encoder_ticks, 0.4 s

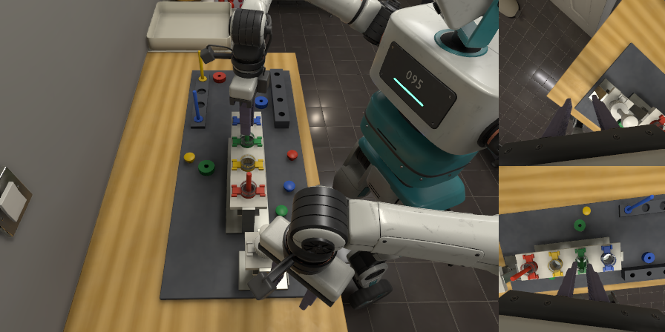R joints 114 30 -101 90 -69 91 -87, 479 -133 200, 0 0 -100, -57 -82 0, 23. L joints 120 36 -119 73 -64 88 59, 548 268 195, 0 0 -100, 47 -88 0, 50. Torso joints 391. Base. Camera 691 401 777, -23 -57 -79, -93 36 2
3345,2388,897,3072,1261,3087,1062,23,3413,2453,694,2882,1320,3046,2719,50,391,0,0,2048

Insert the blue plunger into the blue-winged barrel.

3372,2432,907,3026,1269,3142,983,26,3413,2453,694,2882,1320,3046,2720,50,391,0,0,2048
